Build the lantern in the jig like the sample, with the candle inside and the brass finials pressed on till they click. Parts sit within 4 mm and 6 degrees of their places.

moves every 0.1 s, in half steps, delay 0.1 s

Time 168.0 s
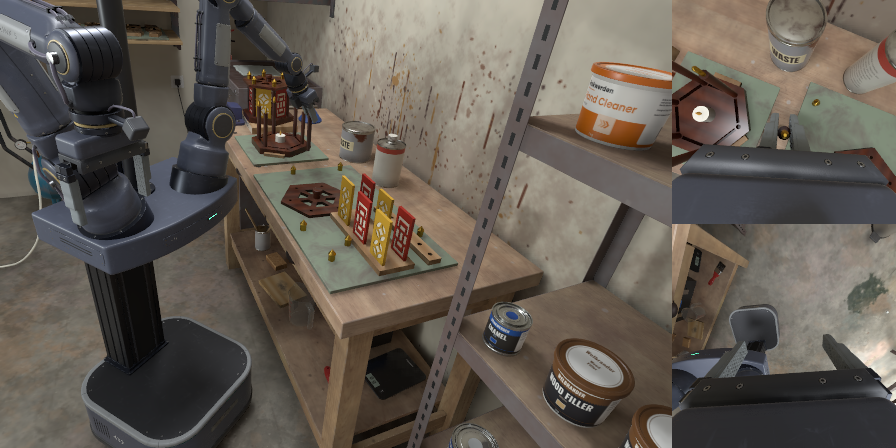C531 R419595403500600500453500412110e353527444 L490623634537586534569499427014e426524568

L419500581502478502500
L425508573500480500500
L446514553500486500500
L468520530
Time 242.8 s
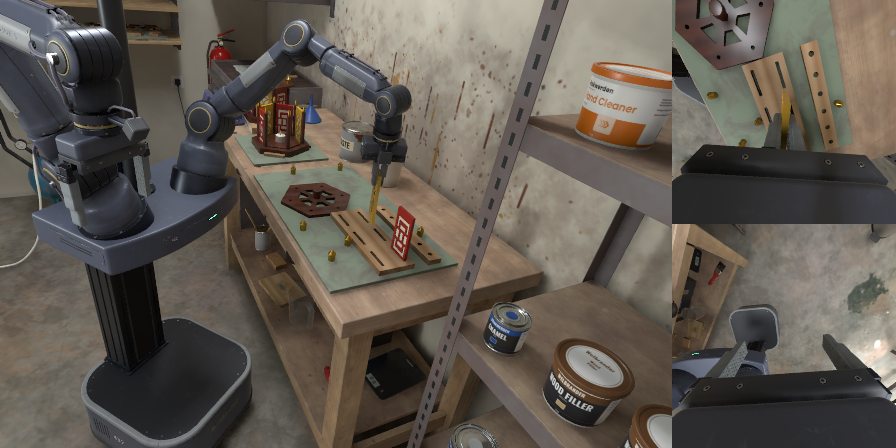C531 R420595403500600500453500412110e353527444 L541625518500599514600500497007e480546560

L485476613500534500500e453470571
L481476613500534500500e446472567
L475476611500534500500e438470558
L469474610500536500500
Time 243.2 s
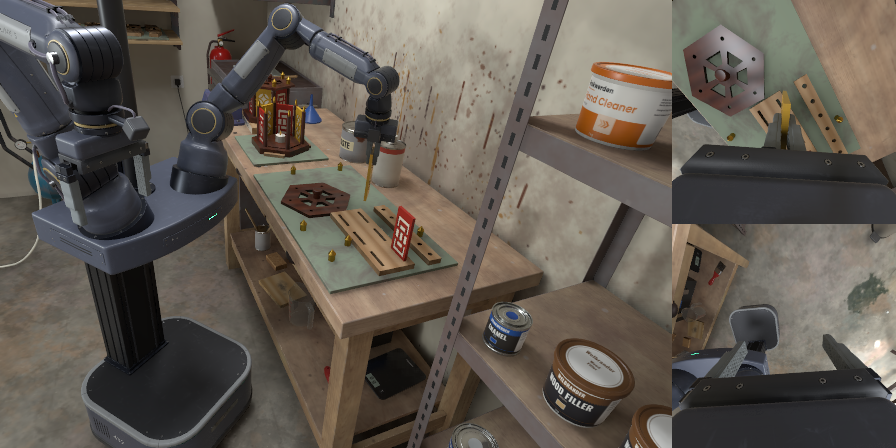C531 R420595403500600500453500412110e353527444 L537620542504599513596500472007e468539574

L463472606500536500500
L457474605502536500500
L451472605502536500500
L445474601500536502500
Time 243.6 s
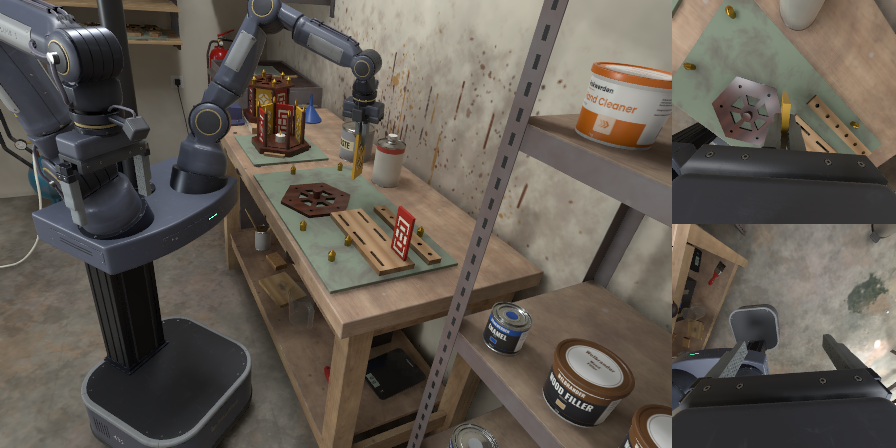C531 R420595403500600500453500412110e353527444 L529615564508599512586500448007e451532580

L442474596500536502500
L440474596500536500500
L434472594500534500500
L430472592502534500500
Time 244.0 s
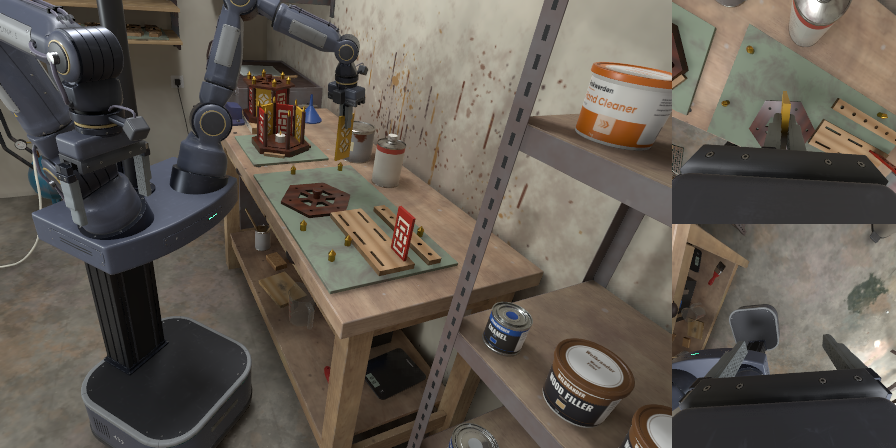C531 R420595403500600500453500412110e353527444 L517609585510599509570499428007e434527577

L426474587502536500500
L424474587500536500500
L426474585500534500500
L424474585502534500500
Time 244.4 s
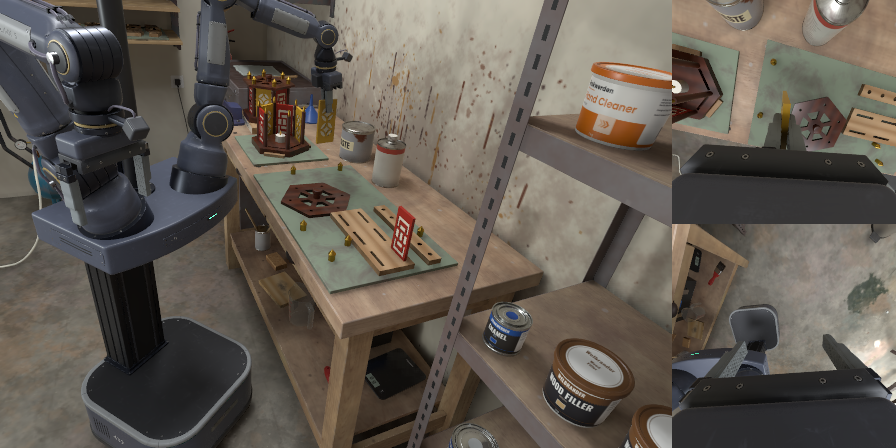C531 R420595403500600500453500412110e353527444 L501604603512599506550499413007e423524571

L424476583502534502500
L424474583500534502500
L424474587500536500500
L424474585502536500500
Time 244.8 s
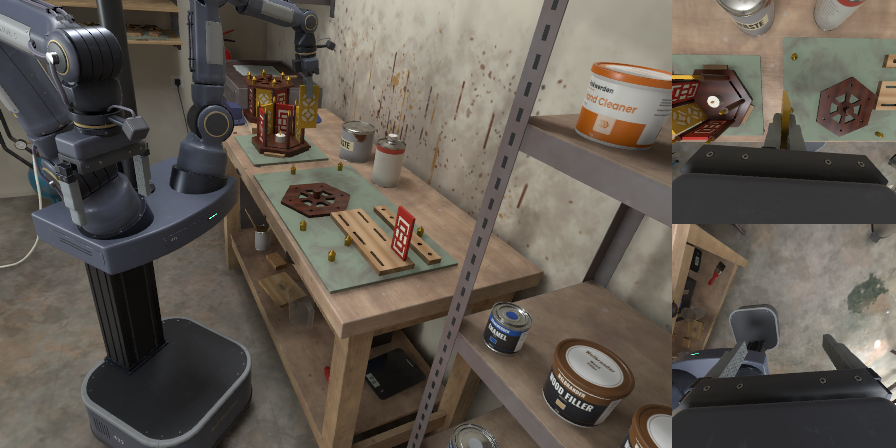C531 R419595403500600500453500412110e353527444 L485599621513599503527499404007e419524569

L422474587502536500500
L426476583500534500500
L431478578500532500500
L437482570502528500500
